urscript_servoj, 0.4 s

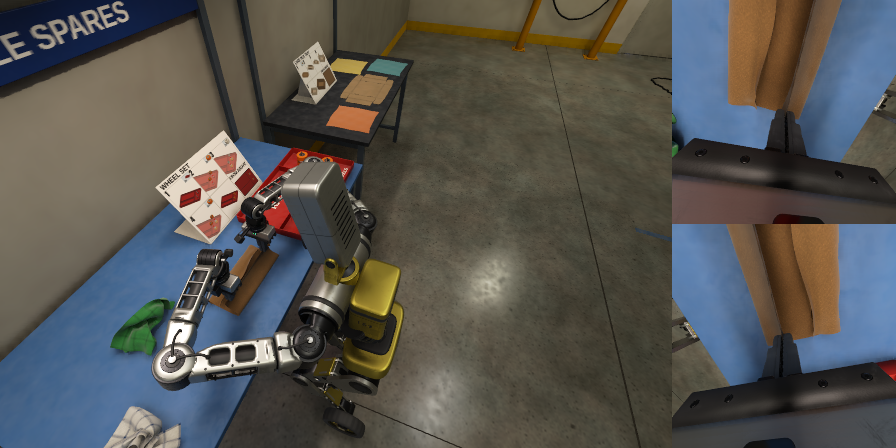R joints 103 35 -92 109 -78 91 -16, 394 -102 75, 0 1 -100, 100 0 0, 2. L joints 105 38 -94 111 -77 91 -18, 393 120 74, -1 0 -100, -100 0 1, 2. Torso joints 311. Base. Camera -131 475 1005, 25 -63 -74, -93 -37 0
servoj([1.8005, 0.6076, -1.6075, 1.9110, -1.3559, 1.5905, -0.2720]) # right
rq_move(251) # right
servoj([1.8243, 0.6639, -1.6396, 1.9343, -1.3456, 1.5796, -0.3062]) # left
rq_move(251) # left
set_torso([0.311])
set_base([0.000, 0.000, 0.0000])

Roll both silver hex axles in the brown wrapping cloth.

servoj([1.8076, 0.5454, -1.6324, 1.7139, -1.3649, 1.6048, -0.4093]) # right
rq_move(255) # right
servoj([1.8190, 0.5954, -1.6507, 1.7335, -1.3555, 1.5972, -0.4382]) # left
rq_move(255) # left
set_torso([0.310])
